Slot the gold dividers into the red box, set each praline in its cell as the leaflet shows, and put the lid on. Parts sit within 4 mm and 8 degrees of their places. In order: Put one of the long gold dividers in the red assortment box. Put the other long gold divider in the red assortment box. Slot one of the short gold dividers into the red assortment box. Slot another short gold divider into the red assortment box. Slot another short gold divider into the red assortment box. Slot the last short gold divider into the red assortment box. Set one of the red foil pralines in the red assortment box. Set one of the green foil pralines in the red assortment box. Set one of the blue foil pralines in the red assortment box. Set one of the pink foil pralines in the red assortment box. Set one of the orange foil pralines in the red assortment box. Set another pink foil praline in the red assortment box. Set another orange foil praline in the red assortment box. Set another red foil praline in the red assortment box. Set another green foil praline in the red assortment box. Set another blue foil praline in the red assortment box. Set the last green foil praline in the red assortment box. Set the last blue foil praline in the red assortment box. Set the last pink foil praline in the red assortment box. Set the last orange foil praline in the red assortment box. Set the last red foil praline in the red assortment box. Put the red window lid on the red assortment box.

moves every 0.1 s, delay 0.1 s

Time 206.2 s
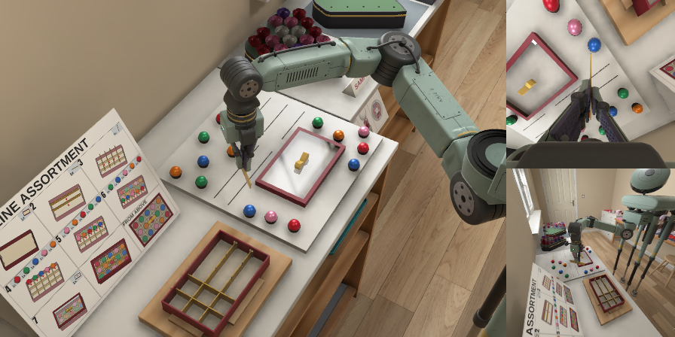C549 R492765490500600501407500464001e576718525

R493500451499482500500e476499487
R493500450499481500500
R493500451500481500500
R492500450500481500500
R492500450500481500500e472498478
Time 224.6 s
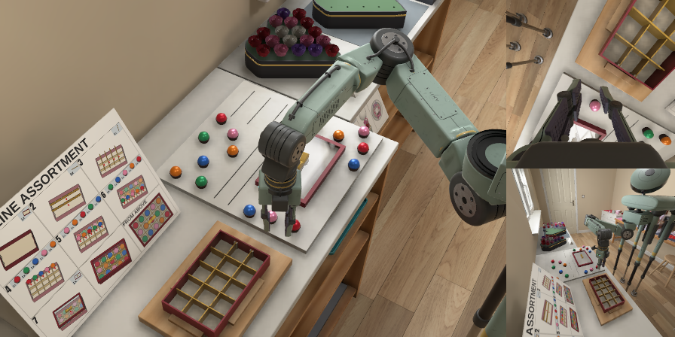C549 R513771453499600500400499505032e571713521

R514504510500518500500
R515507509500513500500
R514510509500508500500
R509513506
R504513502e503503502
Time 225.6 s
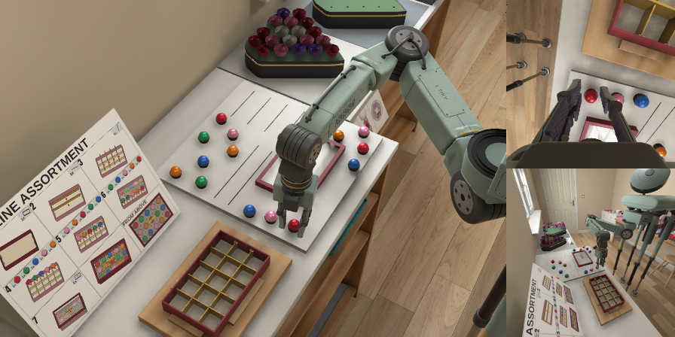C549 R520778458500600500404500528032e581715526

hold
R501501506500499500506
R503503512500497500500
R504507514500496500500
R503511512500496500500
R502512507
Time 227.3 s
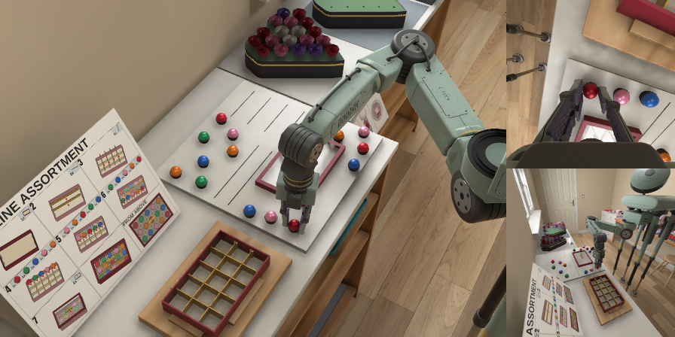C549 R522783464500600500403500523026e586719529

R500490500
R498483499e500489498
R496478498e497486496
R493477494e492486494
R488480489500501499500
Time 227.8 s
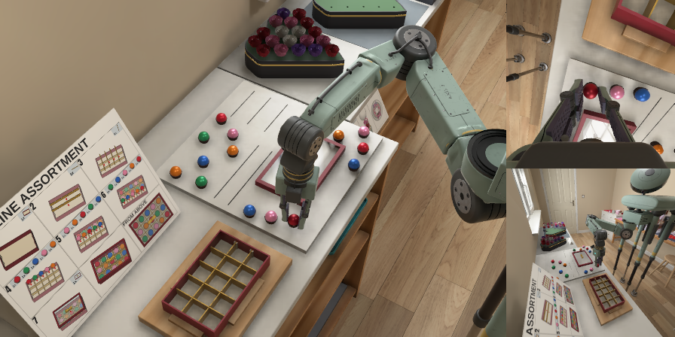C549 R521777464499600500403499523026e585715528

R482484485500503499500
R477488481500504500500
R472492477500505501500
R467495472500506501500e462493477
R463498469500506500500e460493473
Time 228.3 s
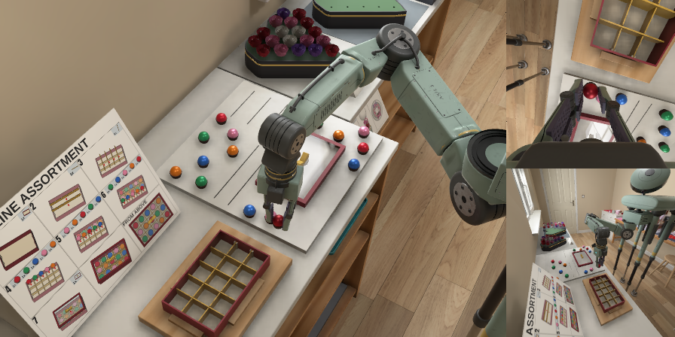C549 R511769455500600500404500528026e572711521

R460499466500507501500e459497470
R458500465500507501500e459499466
R458500465500507501500e462499464
R458500465500507501500e464501462
R458500465500508501500e467503461
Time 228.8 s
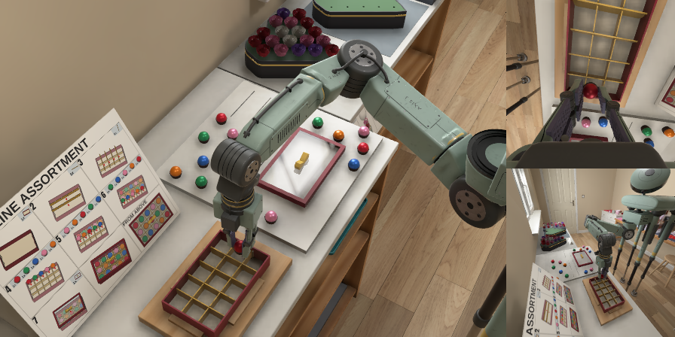C549 R489768437501600500408501540026e550709504

R458501465500507501500e469504458
R459502466500507502500e472505457
R462503468500506502500e476507458
R468505473e481507463
R477509482500501501500
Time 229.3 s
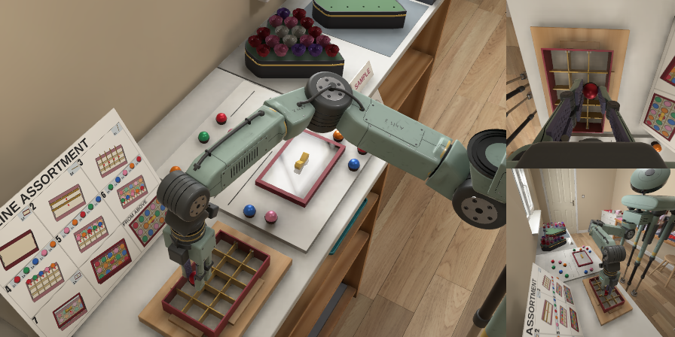C549 R467769418501600500414501552026e533711480

R486513489
R493514495
R497511499
R500507501
hold
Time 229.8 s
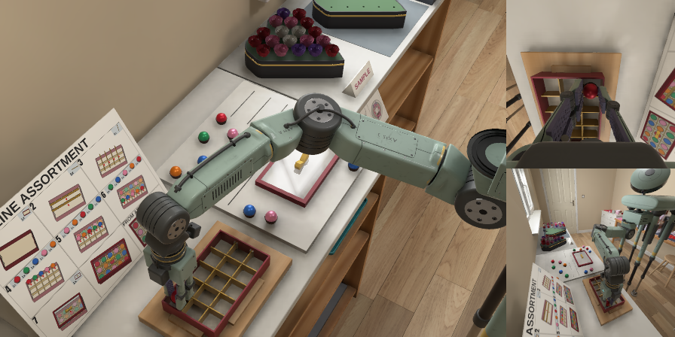C549 R460774413500600500415500553026e528715472

hold
hold
R500500500500500500510
R500500500500500500506
hold
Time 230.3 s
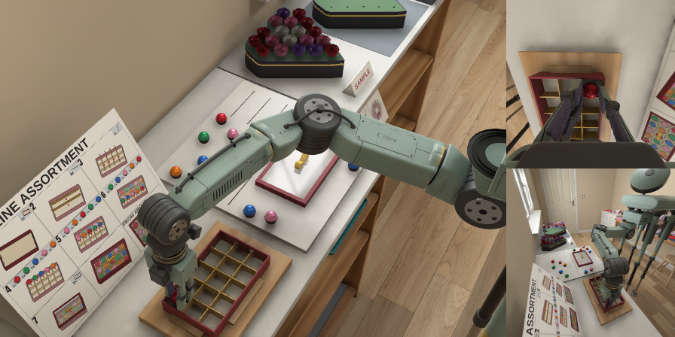C549 R461775413500600500415500553027e528716472

hold
R500497500
R500492500
R500489503
R501491510
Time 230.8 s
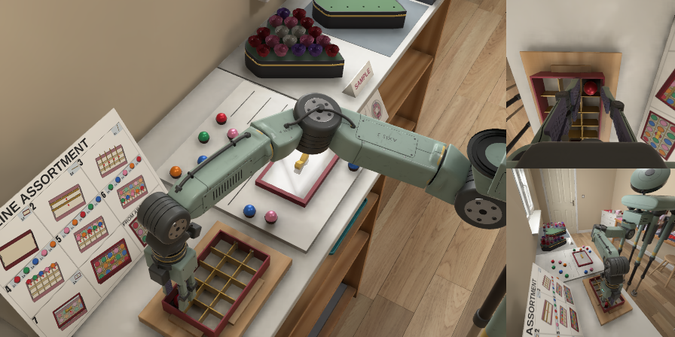C549 R461774413500600500415500553035e529715472

R502494523500499500500e508494517
R503497536500496500500e512495526
R504498546500493500500e515498532
R505499550500491500500e517500534
R505500552500490500500e518500533
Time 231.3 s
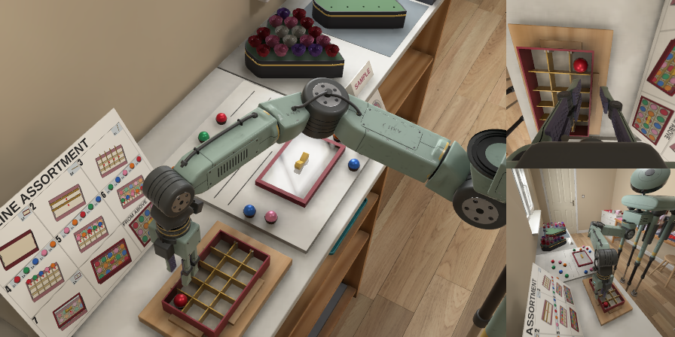C549 R462771427500600500412500548032e533713483

R505501552500489499500e518501530
R504500551500490499500e518502527
R504500551500490500500e519502526
R505500551500490500500e519501524
R505500552500490500500
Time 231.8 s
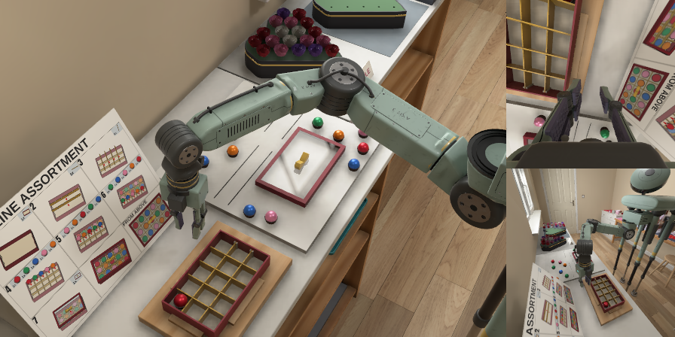C549 R464771455500600500405500530032e544714499

R505501550501490500500
R505503550501490500500
R504505543500493500500e513503514
R503508537500496500500
R502511524
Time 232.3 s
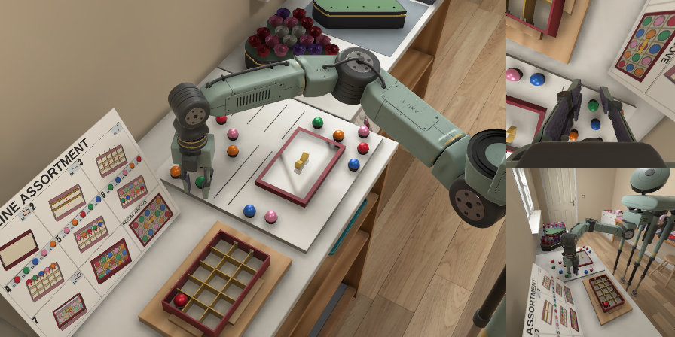C549 R467772482500600500401500513032e553716510

R501514514
R501513506
R500509502
R500504500
R500502499
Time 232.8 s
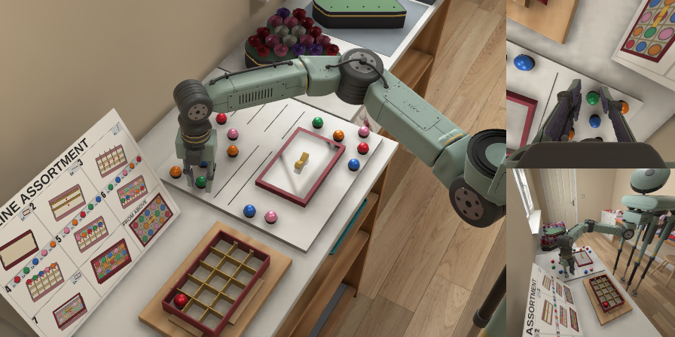C549 R468778489500600500401500511032e555720513

hold
hold
hold
R500500504500502500506
R500500509500505500500
R499502514500510500500
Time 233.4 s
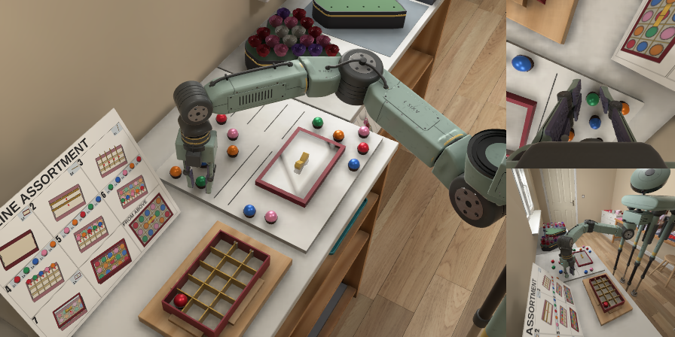C549 R468778490500600500401500513033e556720513

R499505516500514500500e501498501
R499509514500513500500e501499501
R500511509500508500500e501505502
R500510504500504500500
R500507502
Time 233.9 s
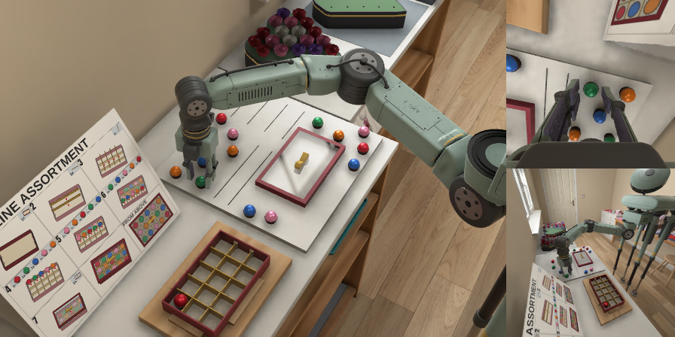C549 R468782496500600500405500532038e557721514

hold
hold
hold
R500500501
R501500502
hold
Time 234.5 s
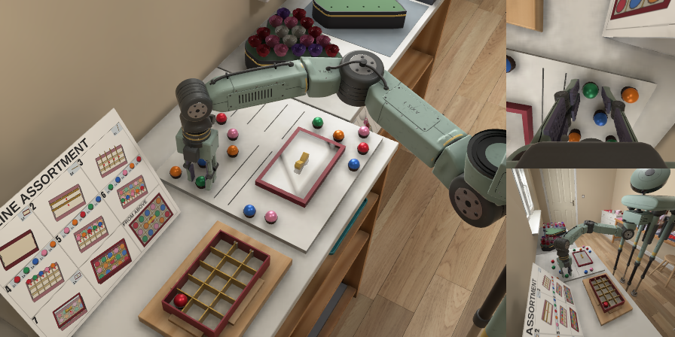C549 R468783497500600500405500533038e557722514

hold
hold
R500500500500500500486
hold
hold
hold
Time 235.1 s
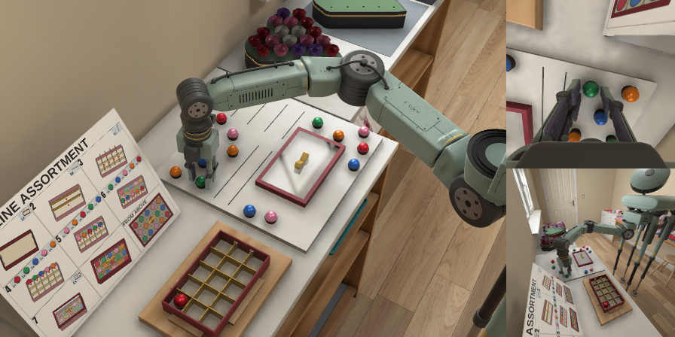C549 R468783497500600500405500533031e557722514

hold
hold
R500496500500500500496
R500490500
R500482498
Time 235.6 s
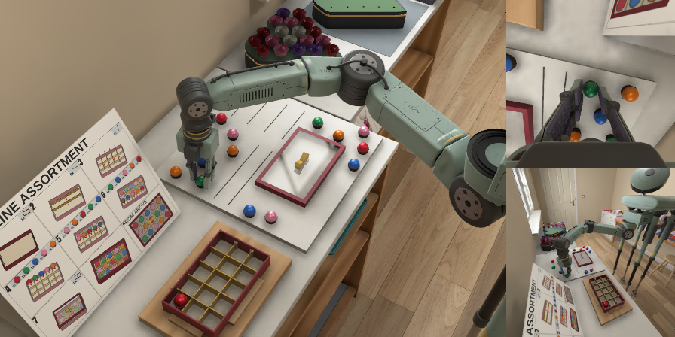C549 R468782497500600500405500533026e557722514

R500477495500499500500
R499477489500497500500e498486495
R499480482500494499500
R499484474500490499500
R499488467500486500500
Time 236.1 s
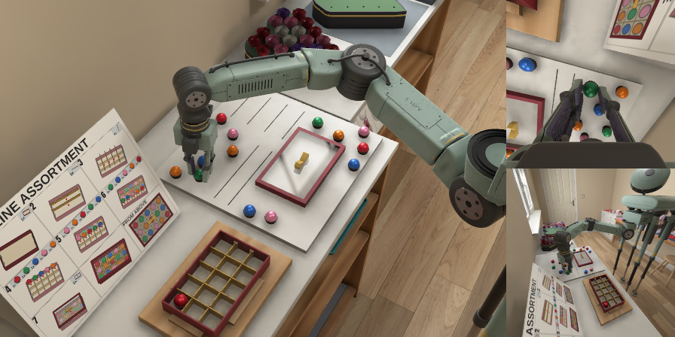C549 R468771491500600500404500526026e556716512

R500492463500483500500
R499495461500481500500e491496490
R499498459500481500500e489496488
R499500458500481500500e487499487
R499500458499481500500e487501487
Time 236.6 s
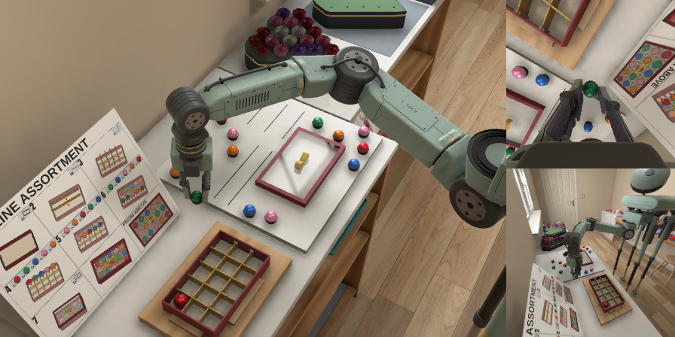C549 R467768471500600500400500494026e551714507

R499500459499481500500
R499501460500481500500
R499501459500481500500
R499500459500481500500e486500481
R499500458500481500500e486498479
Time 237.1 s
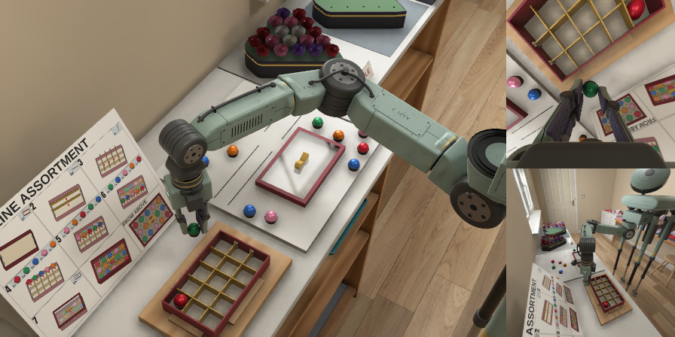C549 R466768449500600500409500459026e543715499

R499500458500481500500e485500478
R499503457499482500500e485504478
R499506461499486500500e487504479
R499509467500492501500
R500512475500496501500
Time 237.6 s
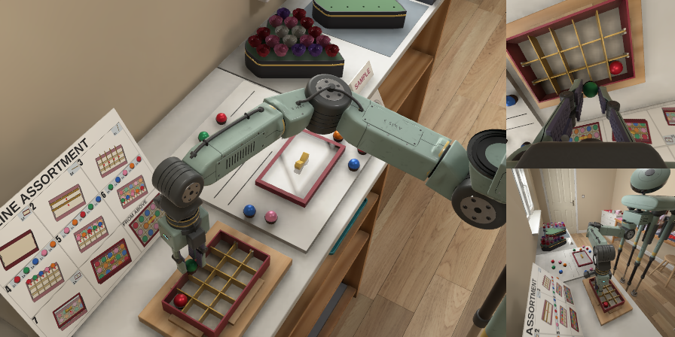C549 R466770427500600500426500433026e535716487

R500516487
R500516496
R500513499
R500507499
R500503500
